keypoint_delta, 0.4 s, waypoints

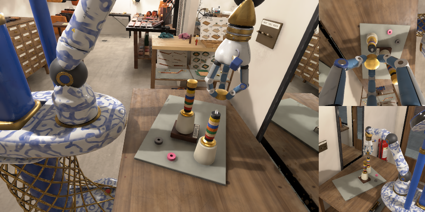R 196 239 462, 0 100 1, -70 -1 71, 30, tips 0 -22 146, 20 11 146, -20 11 146. Base. Camera 1382, 3 54 84, 100 -6 0

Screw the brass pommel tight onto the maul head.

R497498491489500510510501489t500512495i484491492m518491492 B500500500
